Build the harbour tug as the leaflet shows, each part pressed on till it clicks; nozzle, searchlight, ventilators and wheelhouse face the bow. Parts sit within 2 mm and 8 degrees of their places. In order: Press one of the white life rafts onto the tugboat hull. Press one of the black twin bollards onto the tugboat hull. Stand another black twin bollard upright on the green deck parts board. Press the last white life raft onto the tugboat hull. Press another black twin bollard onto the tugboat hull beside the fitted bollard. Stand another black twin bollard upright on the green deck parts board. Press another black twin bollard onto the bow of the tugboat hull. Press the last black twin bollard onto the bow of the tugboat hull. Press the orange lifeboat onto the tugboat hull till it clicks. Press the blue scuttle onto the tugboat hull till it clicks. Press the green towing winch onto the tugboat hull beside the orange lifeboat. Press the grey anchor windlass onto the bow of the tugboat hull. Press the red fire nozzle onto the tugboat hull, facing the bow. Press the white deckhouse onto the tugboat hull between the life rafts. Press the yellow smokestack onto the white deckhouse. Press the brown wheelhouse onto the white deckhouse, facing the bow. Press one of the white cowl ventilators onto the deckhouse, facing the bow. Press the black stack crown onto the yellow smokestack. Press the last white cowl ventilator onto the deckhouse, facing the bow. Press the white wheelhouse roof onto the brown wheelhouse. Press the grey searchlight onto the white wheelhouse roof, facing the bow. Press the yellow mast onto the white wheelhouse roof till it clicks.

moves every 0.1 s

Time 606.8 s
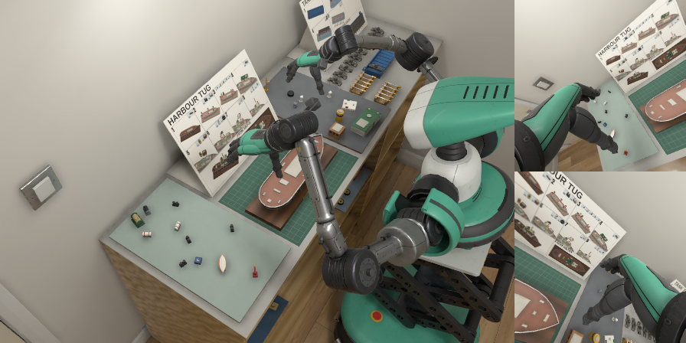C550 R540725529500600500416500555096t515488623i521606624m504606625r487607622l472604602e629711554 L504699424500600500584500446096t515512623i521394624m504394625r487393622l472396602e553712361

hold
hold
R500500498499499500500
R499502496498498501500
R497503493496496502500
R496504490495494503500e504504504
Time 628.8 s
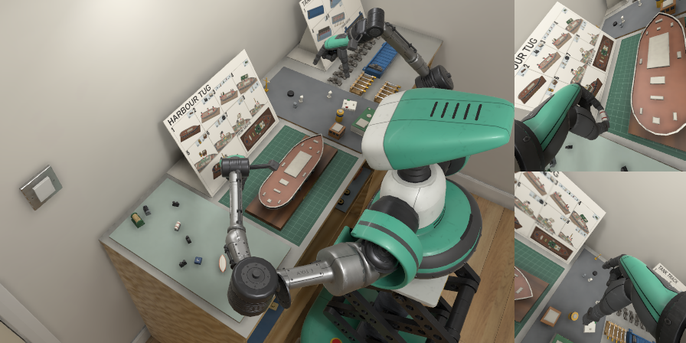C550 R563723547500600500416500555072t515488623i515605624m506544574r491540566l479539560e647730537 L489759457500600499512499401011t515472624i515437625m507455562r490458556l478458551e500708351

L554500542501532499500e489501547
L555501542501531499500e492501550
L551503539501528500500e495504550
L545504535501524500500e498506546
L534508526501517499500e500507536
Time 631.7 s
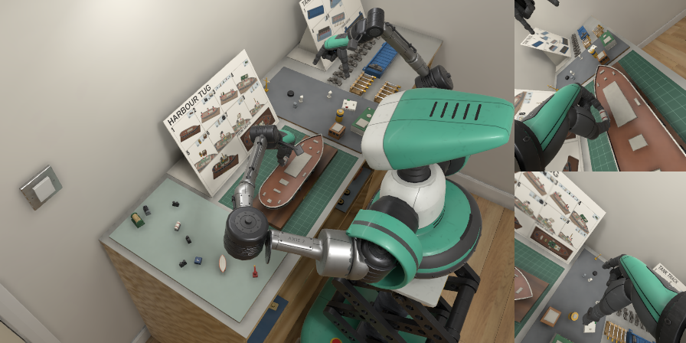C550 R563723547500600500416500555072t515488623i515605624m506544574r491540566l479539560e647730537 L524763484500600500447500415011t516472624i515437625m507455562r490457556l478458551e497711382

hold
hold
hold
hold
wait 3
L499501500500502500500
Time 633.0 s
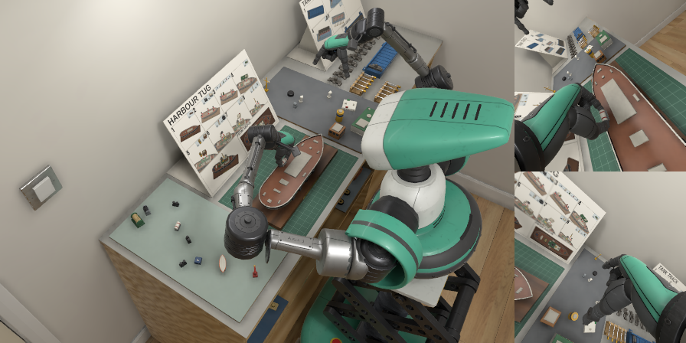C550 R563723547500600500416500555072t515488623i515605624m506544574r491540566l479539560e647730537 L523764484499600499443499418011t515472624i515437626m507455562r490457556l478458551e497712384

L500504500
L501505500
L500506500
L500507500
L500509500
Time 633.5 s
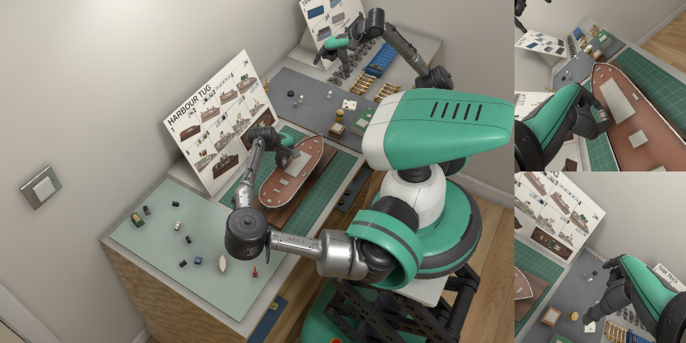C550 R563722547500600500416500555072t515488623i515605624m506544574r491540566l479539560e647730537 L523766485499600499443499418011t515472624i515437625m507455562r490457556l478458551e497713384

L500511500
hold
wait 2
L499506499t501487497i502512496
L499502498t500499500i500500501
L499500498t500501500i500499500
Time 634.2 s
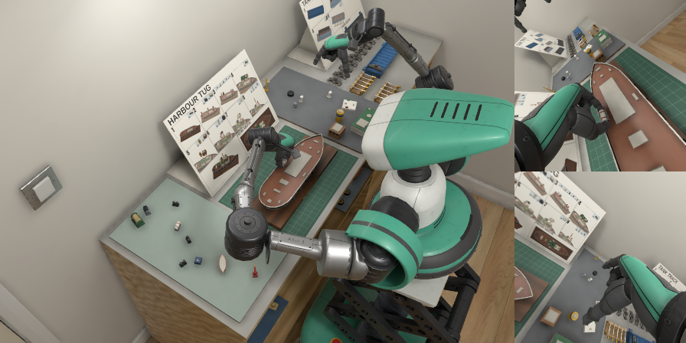C550 R563723547500600500416500555072t515488623i515605624m506544574r491540566l479539560e647730537 L523766484499600499443499418013t515473624i515435626m507455562r490457556l478458551e497714384

L498498498t500502500i500499500
Lt500502500i500499499
L499496499t500503500i500499499
L499491499t500503500i500496499m500501504r500502503l501502502
L496485498m500501506r500503504l500501502
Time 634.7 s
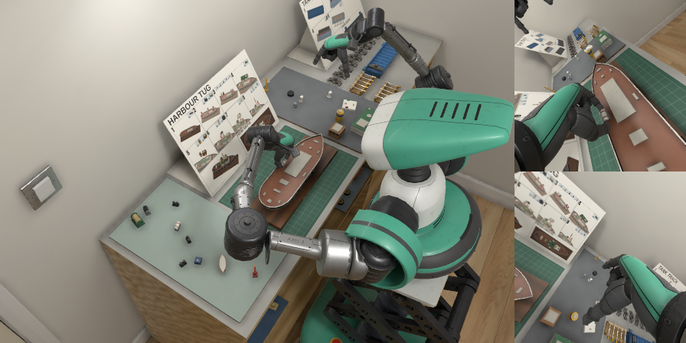C550 R563723547500600500416500555072t515488623i515605624m506544574r491540566l479539560e647730537 L522764484499600499443499418018t515476624i515431625m507456564r490458558l478459552e497713383

L487482495500499501500i500496500m500500507r500502506l500501504e500492491
L475481491501497502500i500499500m500500506l500501503e500491487
L459480486501495503500m500500506l501503504e500491479
L448480481502493503500i500501500r500500502l501502503
L441482478502491504500r500500502l501500504
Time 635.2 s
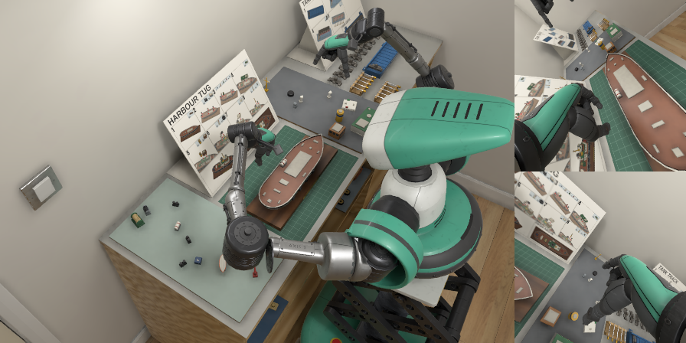C550 R563723547500600500416500555072t515488623i515605624m506544574r491540566l479539560e648729537 L504754477495600501450499413019t515477624i515429625m507456574r490460563l478462557e497710375

L439486477502490505500r500500502
L438489477502490505500r500500502e501498479
L438492477502491505500e501500483
L438496477503491505500e501502485
L438501477503492506500e501504488
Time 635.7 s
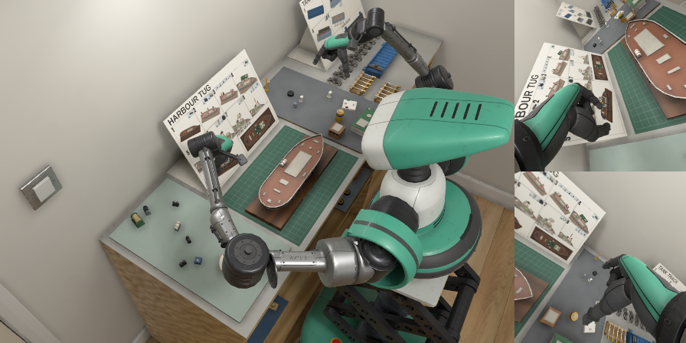C550 R563723547500600500416500555072t515488623i515605624m506544574r491540566l479539560e647730537 L475750466488599504464499407019t515477624i515429625m507456574r490460566l479461560e497710365

L438507477503492506500e500507492
L439513477503492505500e500510494
L443522479504492505500e499513496
L449531481504493505500e498516499
L462538486503494504500e499517499
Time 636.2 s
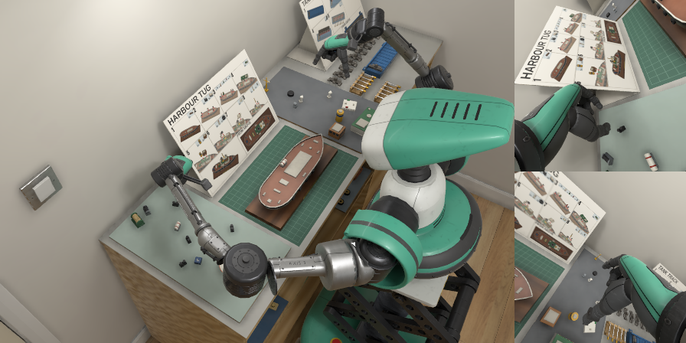C550 R563723547500600500416500555072t515488623i515605624m506544574r491540566l479539560e647730537 L443760454478597508478503403019t515477624i515429625m507456574r490460566l479461560e497716362

L475540490502495504500
L488535495502497503500
L495525498501498502500
L500513500
hold
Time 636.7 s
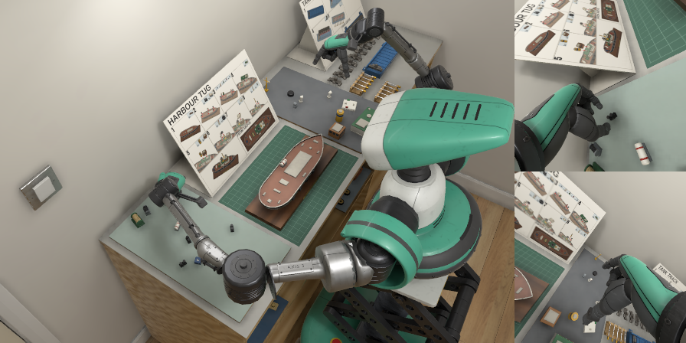C550 R563723547500600500416500555072t515488623i515605624m506544574r491540566l479539560e647730537 L438773452475596509482504402019t515477624i515429625m507456574r490460566l479461560e497722362

hold
L500499500
hold
L500501500t500495500i500504500
L500505501501500500500
L500509501i500504500
L500512500t500496500i500504500
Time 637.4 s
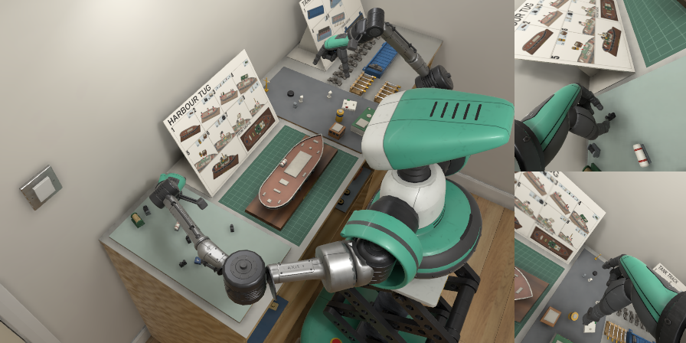C550 R563723547500600500416500555072t515488623i515605624m506544574r491540566l479539560e647730537 L438775453474596510482505402013t515473624i515433625m507456574r490460566l479461560e497723362

L500511500t500496500i500504500
L500508500i500504500
L500505500t500496500i500504500
Li500504500
Lt499496500i500504500
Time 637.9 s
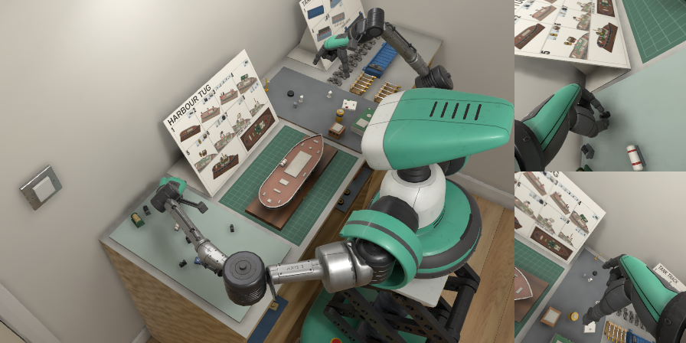C550 R563723547500600500416500555072t515488623i515605624m506544574r491540566l479539560e647730537 L438779453474596510482505402005t515467624i515439625m507456574r490460566l479461560e497725362

Lt500496500i501505500
Lt500496500i501505500
Lt500496500i500505500
Lt500496500i500505500
Lt500498499i500502499
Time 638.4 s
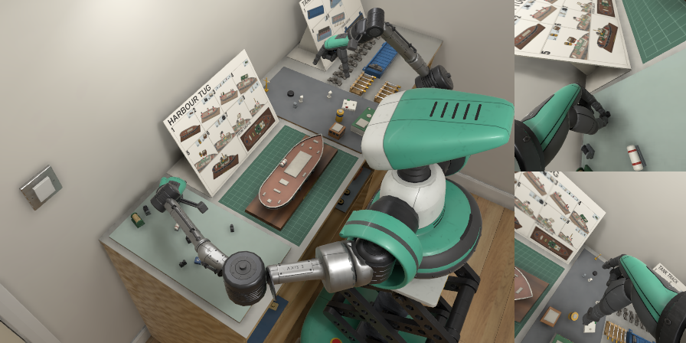C550 R563723547500600500416500555072t515488623i515605624m506544574r491540566l479539560e647730537 L438779453474596510482505402000t515463625i516444626m507456574r490460566l479461560e497725362

Lt501494497i501507497m500500499r500500499l500500499
Lm500500497r500500497l500500497
Lt501492498i501507498
Lm500500497r500500497
Lm500500497r500500497l501499498
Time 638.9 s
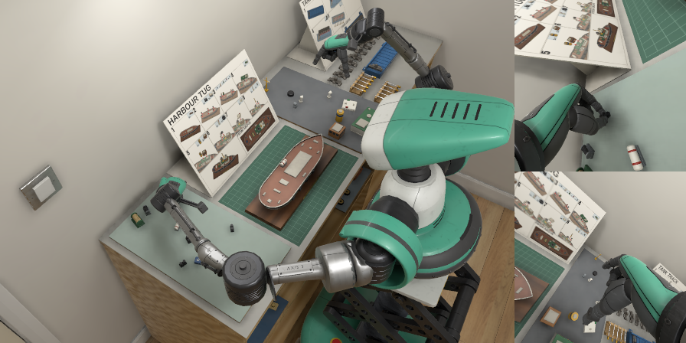C550 R563723547500600500416500555072t515488623i515605624m506544574r491540566l479539560e647730537 L438779453474596510482505402000t515462624i516445625m507456571r490460563l478461557e497725362

L501498500t501495498i501505498m500500497l501499498
L502491500500499500500m500500497r500499498l500499498
L507481500500497500500i501506498r500499498l500500498
L520471500500489500500m500500498e504478480
L535467501500482500500
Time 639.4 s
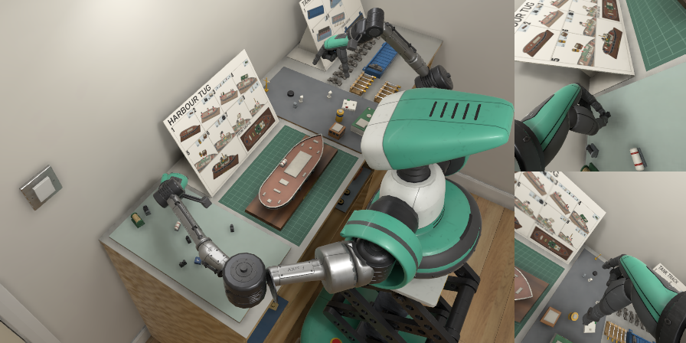C550 R563723547500600500416500555072t515488623i515605624m506544574r491540566l479539560e647730537 L441773453474596508489505401000t515462624i516446625m507456567r490459559l478460554e497721358

L546471502500477500500t500493498i501506498r500499499
L551478502500475500500t501490497i502508497m500499498l500499499
L555484502500472500500t501489497i502510497r500499498l500499498
R500500500 L557486503500470499500t501489497i501511496m500499498
L558489503500469499500t501488496i501512495m500500498r500499498l500499498e499485512
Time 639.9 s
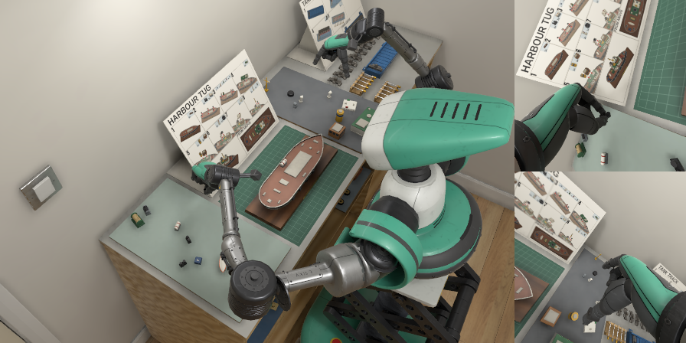C550 R563723547500600500416500555072t515488623i515605624m506544574r491540566l479539560e647730537 L464762453472596497528505404000t515461624i517446626m507455565r490458558l478459552e501710349

L558492503500468500500e496483523
L559495502500468500500e494484533
L559498502499469500500t502488496e494483545
L555502501499473500500
L549504501499477500500
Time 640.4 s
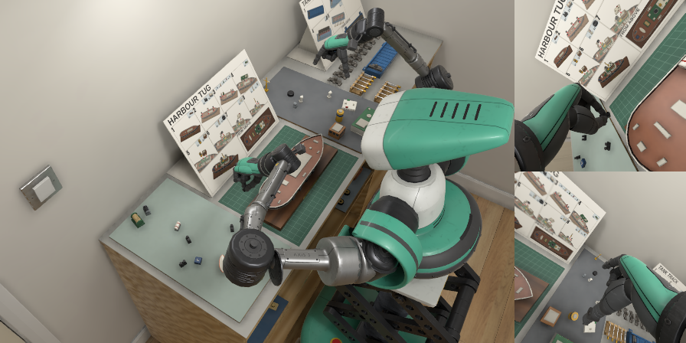C550 R563723547500600500416500555072t515488623i515605624m506544574r491540566l479539560e647730537 L496760454477596483576507436000t515461624i516446625m507455563r490457556l478458551e499702365

L537508500499484499500
L524510501498491499500
L512508500498496499500
L504504500499498499500t502491497i501508497
Lt502495499i501505499
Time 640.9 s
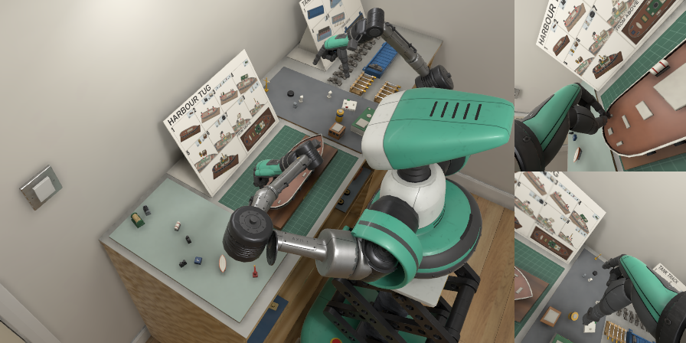C550 R563723547500600500416500555072t515488623i515605624m506544574r491540566l479539560e647730537 L507763454481596479586506449000t515461624i516446625m507455563r490457556l478458551e498702377

Lm500500501r500500501l501501501
Lm500500502r500501502l501501502
Lt501494498
hold
hold
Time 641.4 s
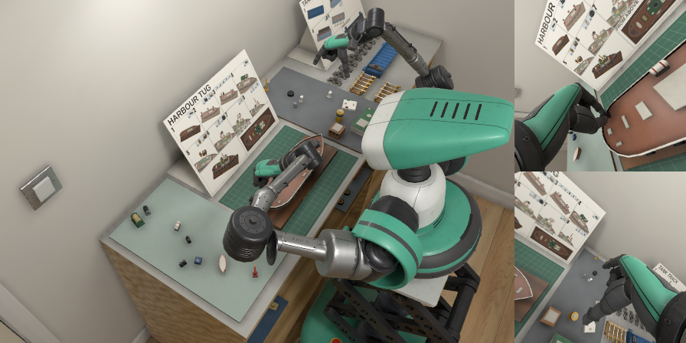C550 R563723547500600500416500555072t515488623i515605624m506544574r491540566l479539560e647730537 L507763454481596479586506449000t515462624i517446626m507455565r490458558l479459553e498702377

hold
hold
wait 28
L502501500502499502500
L503502499504499503500
L502504499503499503500
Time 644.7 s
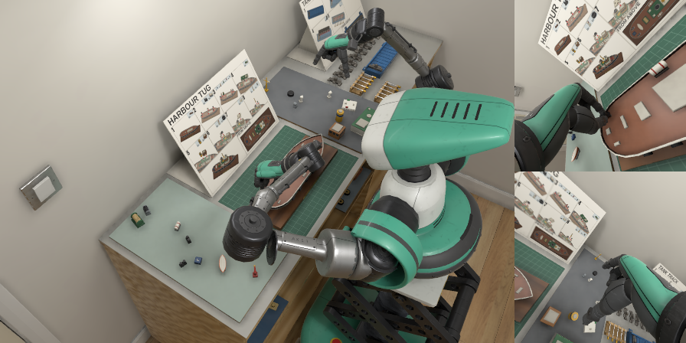C550 R563723547500600500416500555072t515488623i515605624m506544574r491540566l479539560e647730537 L508764454479596482586510450000t515462624i517446626m507455565r490458558l479459553e498703377

L500504499
L500505500
L500505500
L501505500e500498501
L501506500i501507497m500501501
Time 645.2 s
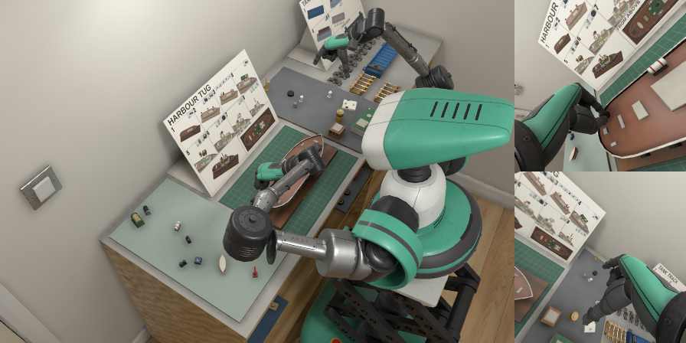C550 R563723547500600500416500555072t515488623i515605624m506544574r491540566l479539560e647730537 L508766454478596482586511451000t515461624i516445626m507455565r490458558l479459553e498703378

L500509500t502493498i501508497m500501500
L500511500t503492498i502510496m500500499r500499499l500500499
Lt503494499i501507498
Lt502494498m499500500r499500500l501500500
Lm500500502r500501501l501500501
Lr500501502l500501502
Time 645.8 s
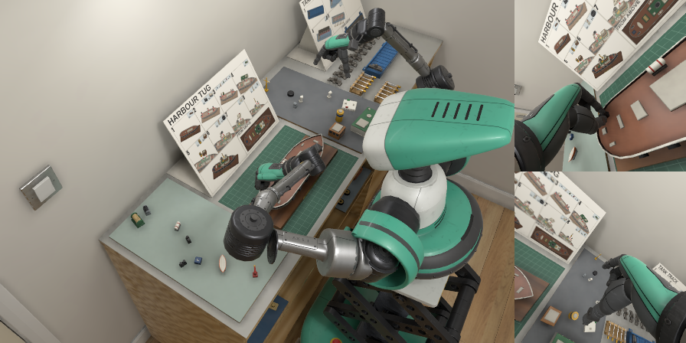C550 R563723547500600500416500555072t515488623i515605624m506544574r491540566l479539560e647730537 L508766454477596483586512451000t514461624i516445626m506456565r490458558l479459553e498703378

L500509499t502495499i501506498m500500501l500500501
L500506499t501498500i501502499m500500499r499500500
L500503499t500501500i500499500r500499499l500499499
L499500499i500499500
L499498500t500502500i500498500
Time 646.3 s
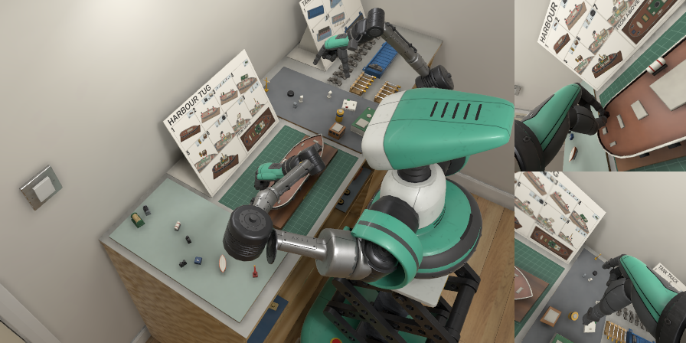C550 R563723547500600500416500555072t515488623i515605624m506544574r491540566l479539560e647730537 L508766454478596482586511450000t514462624i516444626m507455565r490458558l478459553e498703378

L500498500t500503500i500497500
L500497500t500506500i499493500m500500501r500501500l501501500
L499492499t501512500i499489500m500502503r500502503l501502503
L497487498t501513501i499487500m500501505r500501504l500500503
L490486494500502499500i499491500m499499504r500500504l500500503
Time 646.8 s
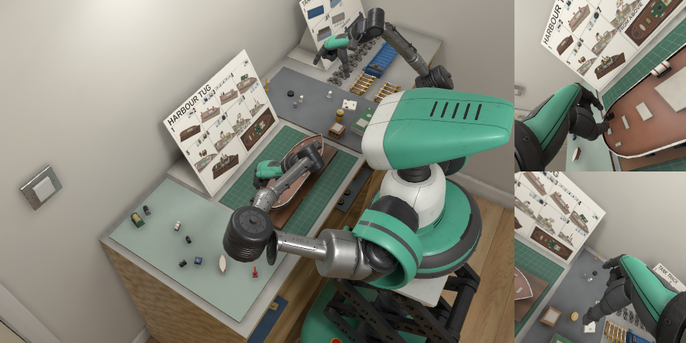C550 R563723547500600500416500555072t515488623i515605624m506544574r491540566l479539560e647730537 L507762454478596482586510450016t514475624i515431626m507457569r490459561l478460555e498702376

L480487488500504498500m499499504r500500503l500500503
L466491480501508496500i500499500m500500502l500500502e503504448
L456495474501511494500m500500502r500500502l500500502e507511434
L449499469502514492500m500500502r500500502e513517428
L446502467503516492500t501500500m500500502
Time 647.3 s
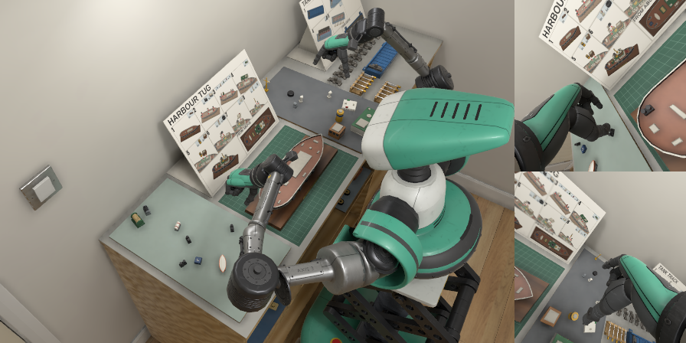C550 R563723547500600500416500555072t515488623i515605624m506544574r491540566l479539560e647730537 L487760442485598487576503436020t514478625i515428626m506456573r490459565l478460558e501706350

L444505467505517493500r500501501l500501501
L445508467505516493500m500500501r500501501
L446512468506515494500
L448515469506515495500
L454518473506512496500l501500500
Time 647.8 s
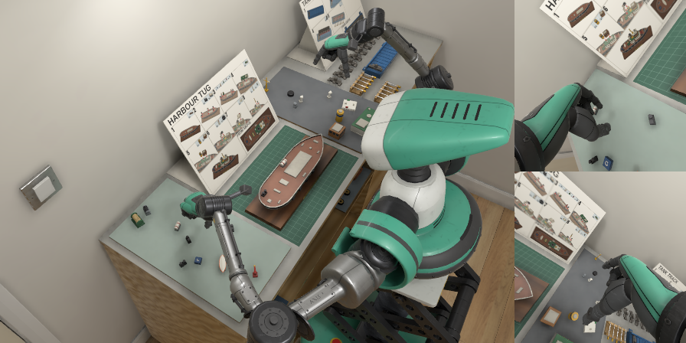C550 R563723547500600500416500555072t515488623i515605624m506544574r491540566l479539560e647730537 L460765426495600499556502417020t515478625i515428626m506456574r490460566l478461559e511716329

L462520478505510497500
L476520485503507498500
L487518491502504499500
L495511497e500499500
hold
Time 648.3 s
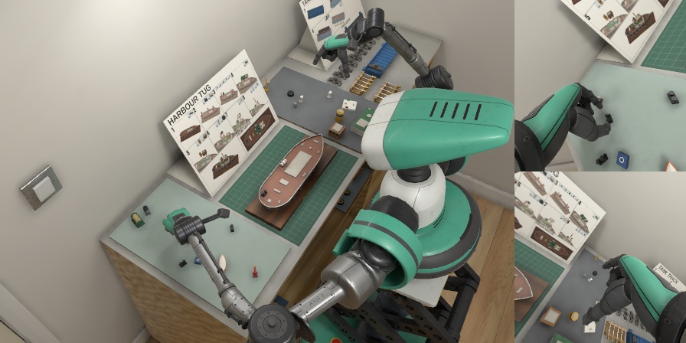C550 R563723547500600500416500555072t515488623i515605624m506544574r491540566l479539560e647730537 L451773420498600504549505413020t515478625i515428626m506456574r490460566l479461559e511719328

hold
hold
hold
L500504499t500494500i500506500
L501508499
L501512499t500494500i500506500
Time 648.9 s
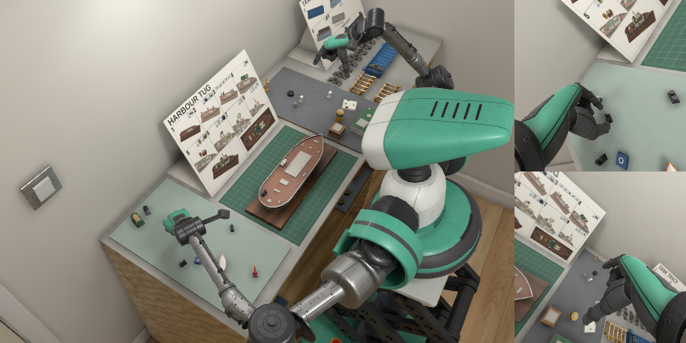C550 R563723547500600500416500555072t515488623i515605624m506544574r491540566l479539560e647730537 L451774420498600504549504413016t515475625i515431626m506456574r490460566l479461559e511718329

L501512500t500495500i500506500
L500510500t500495500i500506500
L500507500t500495500i501507500
Lt500497500
Lt500495498i501506498r500500499
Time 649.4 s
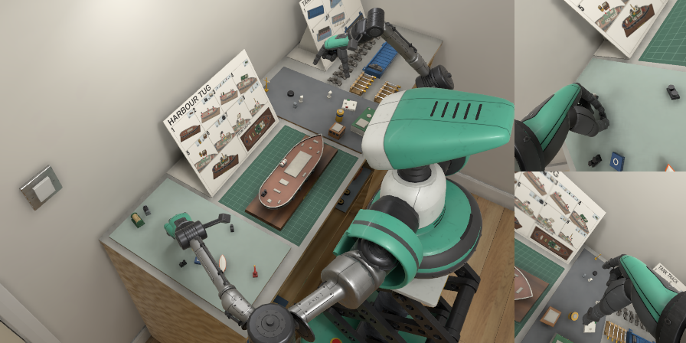C550 R563723547500600500416500555072t515488623i515605624m506544574r491540566l479539560e647729537 L451779420498600504549505413006t515468625i516439626m506456574r490460566l479461559e511719329

Lt500493497i501508497m500500497r500500497l500500498
hold
Lt501491498i501508498m500500497r500500497l500500497
Lm500500497r500500497
Lm500500497r500500497l501499498
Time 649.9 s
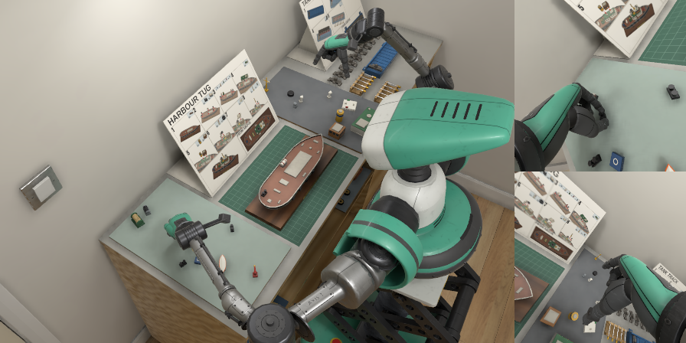C550 R563723547500600500416500555072t515488623i515605624m506544574r491540566l479539560e647729537 L451779420498600504549504413004t515468624i516440626m506456570r490460562l479461556e511719329

Lm500500497r500500497l501499498
hold
L501494501m500500497r500499498l500500498
L503484502500501500500
L512473511500504500500
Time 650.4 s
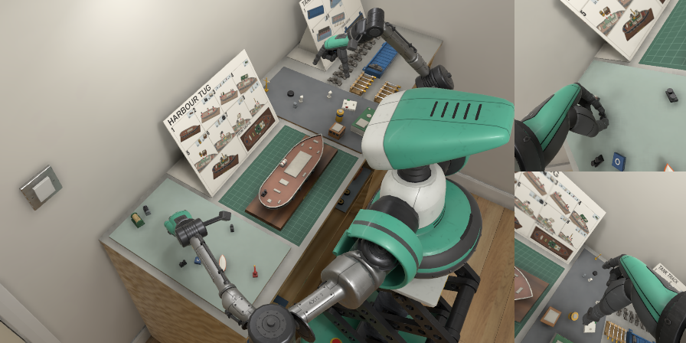C550 R563723547500600500416500555072t515488623i515605624m506544574r491540566l479539560e647730537 L452775421498600504548504413004t515467624i516440626m506456566r491459559l479460553e511719329

L523467522500508500500t501491497i501509497m500500498r499499499l500499499
L536468534500512500500
L544473541500515500500t501490497m500499498r499499498l500499499e490488515
L549479545500517500500i501509497l500499499e488486520
L550484547500517500500t502489497i502510497r500499499
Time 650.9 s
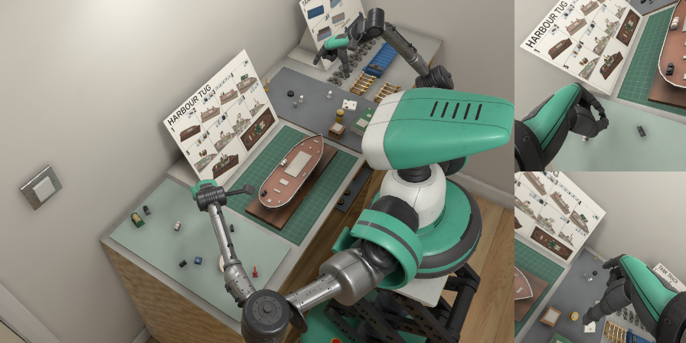C550 R563723547500600500416500555072t515488623i515605624m506544574r491540566l479539560e647730537 L472762440498600504526505404004t515467624i516441626m506455564r490458557l478458552e508714334

L551489547500518499500t502488497i502511497m500500499r500499499l500500499
L551492547500518499500i502512496
L551493548500519500500t501486496i502514495r500499499e485490538
L551495548501519500500e487488543
L551497548501518500500t500487496i502513495
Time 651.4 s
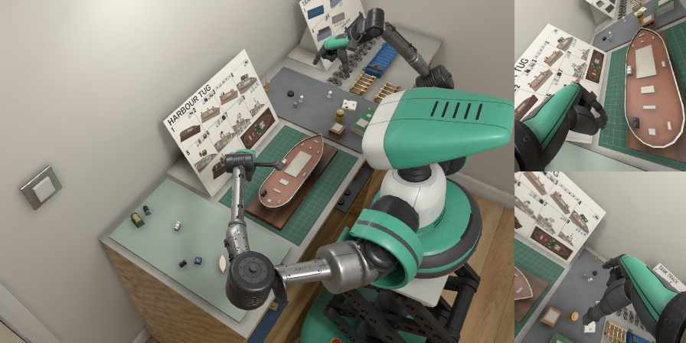C550 R563723547500600500416500555072t515488623i515605624m506544574r491540566l479539560e648729537 L498758465500600504494504400000t516459622i517448623m507455563r490457556l478458551e500709353

L552498548501518499500t500491497i501509497
L548501543500517499500t499503502i499496502m500501512r500503510l501503509
L528500526t499501502i499498502
L509500509501503500500t500499501i500500501
Lt500496500i500503500
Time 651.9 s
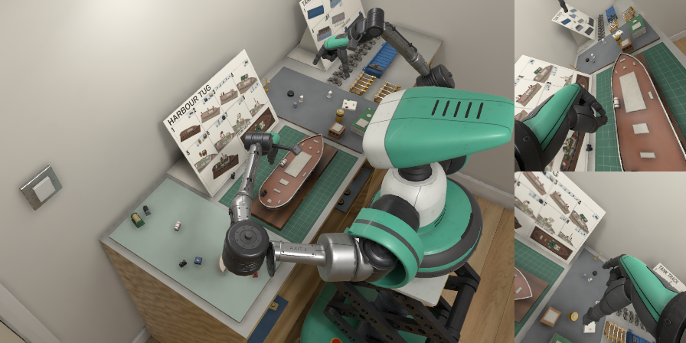C550 R563723547500600500416500555072t515488623i515605624m506544574r491540566l479539560e648729537 L513758480501600504475504403000t515460624i516447625m507456574r490460566l479462560e497708371

Lt500496499m499500500l500499500
Lt501490497i502509497m500500497r500499498l500499498
Lt501489496i502511496r500500497l501500497
Lt500496499i500504499m500500497r500500497l501500497
Li500504499m500500497r500500497l501500497
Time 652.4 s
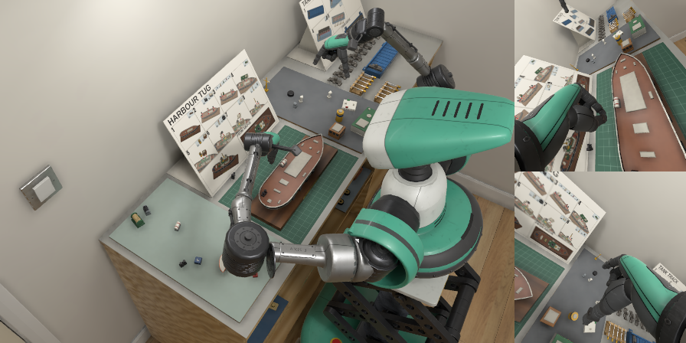C550 R563723547500600500416500555072t515488623i515605624m506544574r491540566l479539560e648729537 L513758479501600504475504403000t515458624i516447626m506456571r490460563l479461557e497709371

Lt500497499i500503499m500500497r500500497
Li501504499m500500497r500499498l500499498
hold
hold
hold
hold
L501499500
hold
hold
L500500500
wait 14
Li501503498
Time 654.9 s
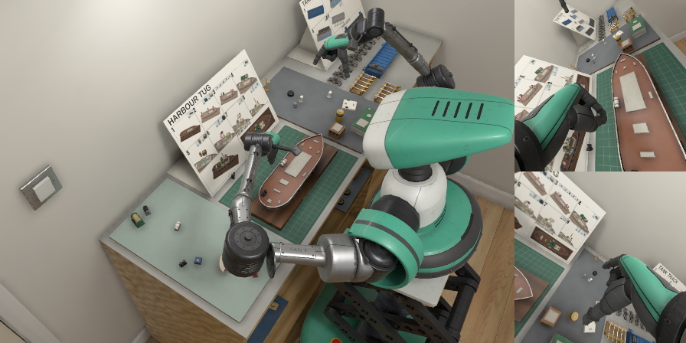C550 R563723547500600500416500555072t515488623i515605624m506544574r491540566l479539560e648729537 L513758479501600504476504403000t515459624i517448626m506456568r490459560l479460555e497709371

hold
Lt500497498i500503499
Li500503499
hold
hold
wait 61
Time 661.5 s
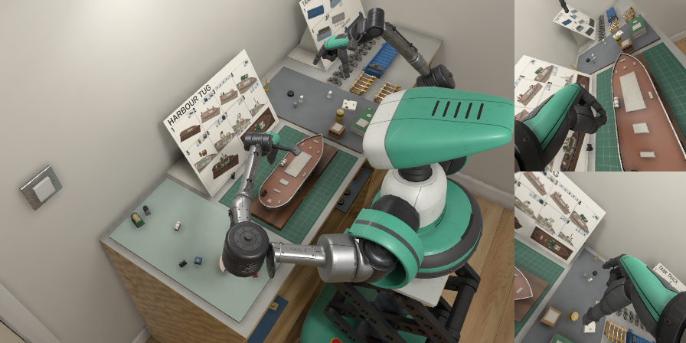C550 R563723547500600500416500555072t515488623i515605624m506544574r491540566l479539560e648729537 L513758479501600504476504403000t515459623i517448625m506456568r490459560l479460555e497709371

L496495500
L489492501500500502500t500501500i500499500m500500502r500500501l500500501
L477494502501501508500t500509501i499491501m500500504r500500502l500500502
L467501503503503515500t500514501i498485501m500500506
L460513503504504522500t500513500m500500502r500500502l500500502
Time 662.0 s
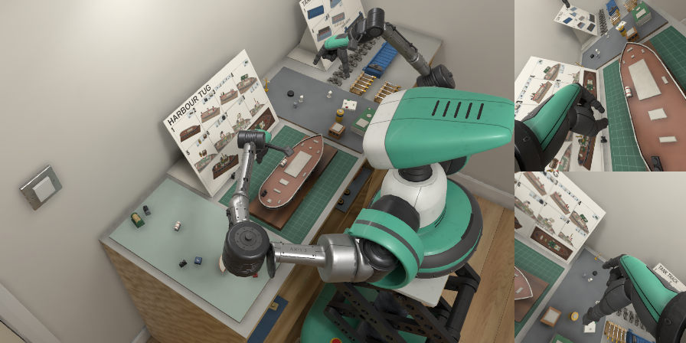C550 R563723547500600500416500555072t515488623i515605624m506544574r491540566l479539560e648729537 L502757480487599507473503404007t515469624i516437626m506456573r490459562l479460556e497708371

L459523503504504526500t500508500i499492500m500500502r500500502e500500499
L466531503503504525500t500503500m500500501r500500502l500500502e500500501
L476533502503503522500r500500502
L488530501502502515500r500500502
L496523500501502509500l500501501
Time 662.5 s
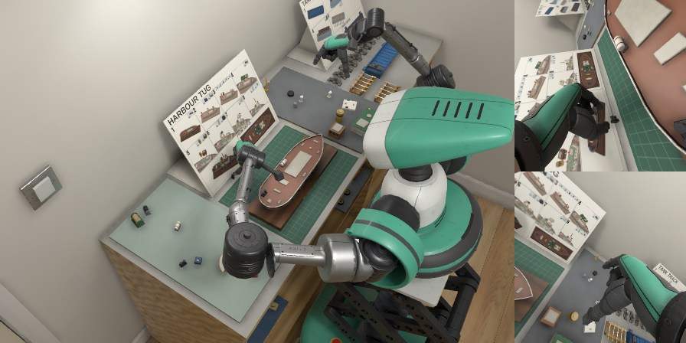C550 R563723547500600500416500555072t515488623i515605624m506544574r491540566l479539560e648729537 L488771481454588512468496405015t515474624i515432626m506456574r490459565l478460559e497710371

L499513500501501504500
Lt501499500
hold
Lt500499500l501500500
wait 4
L497505502500497500500
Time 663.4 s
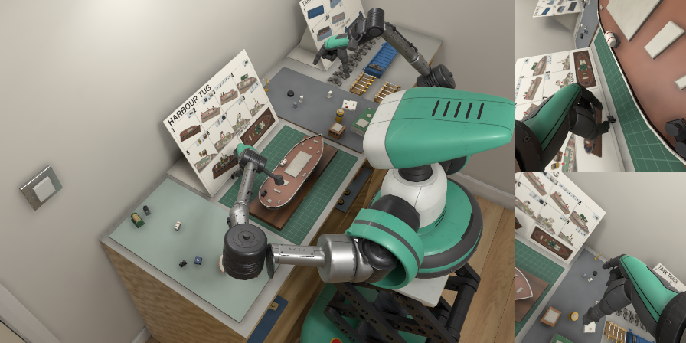C550 R563723547500600500416500555072t515488623i515605624m506544574r491540566l479539560e648729537 L487774482452587513468496405014t515473624i515432626m506456574r490459566l479461559e497712371

L493509504500494500500
L492512504500494500500
L492511502
L494511501500499501500
L495509501
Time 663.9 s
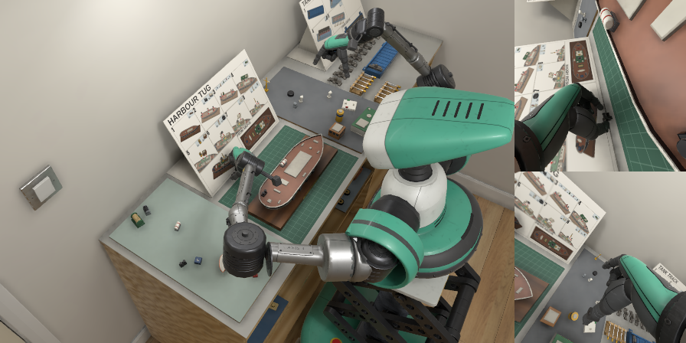C550 R563723547500600500416500555072t515488623i515605624m506544574r491540566l479539560e648729537 L483780483451586509474495404014t515473624i515432626m506456574r490459566l479461559e496714374

L497506501
L498504500
L498503500
hold
hold
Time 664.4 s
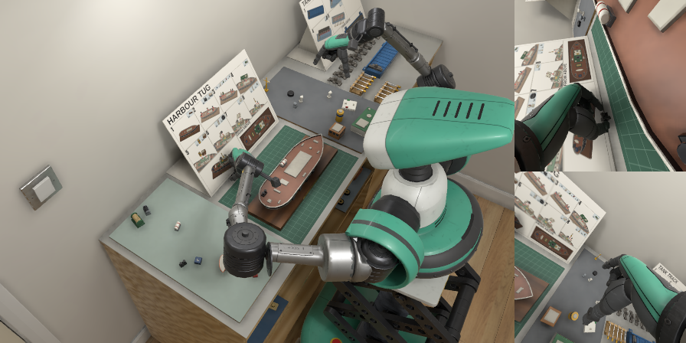C550 R563723547500600500416500555072t515488623i515605624m506544574r491540566l479539560e648729537 L483781483450586510474496404013t515473624i515434626m506456574r490459566l479461559e496715375

Li499499500
Li499500500
Lt500496500i500504500
Lt500495500
Li501505500
Lt500496500i501505500
Lt500496500
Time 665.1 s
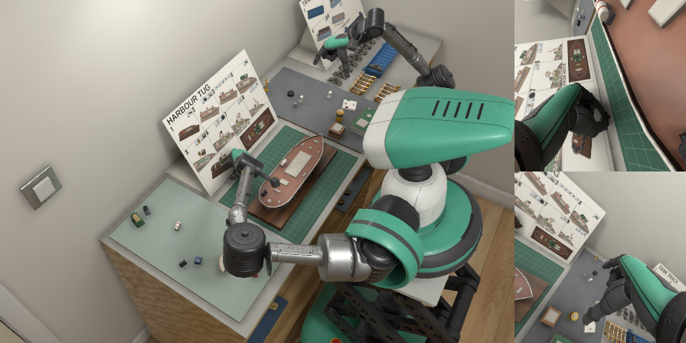C550 R563723547500600500416500555072t515488623i515605624m506544574r491540566l479539560e648729537 L482781483450586509474495404006t515468624i516439626m506456574r490459566l479461559e496716375

Lt500496500i500505500
Lt500497499i500504499
Lt501492497i501510496m500500497r500500498l500500498
Lt502486495i503515494r500500497
Li502513495m500500497l501500497
